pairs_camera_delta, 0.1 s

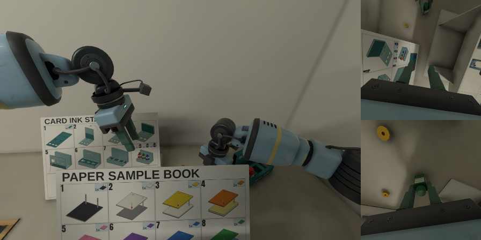R 111 222 521, -14 90 40, 63 40 -67, 29. L -138 61 385, 21 84 51, 5 51 -86, 38. Base. Head -3 30. Camera 503, 0 -86 -51

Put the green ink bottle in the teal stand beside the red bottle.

R: position x=+0 y=-2 z=-1 grip=-6 | L: position x=+0 y=+0 z=+0 | base forward=+0 left=+0 turn_left=+0.0
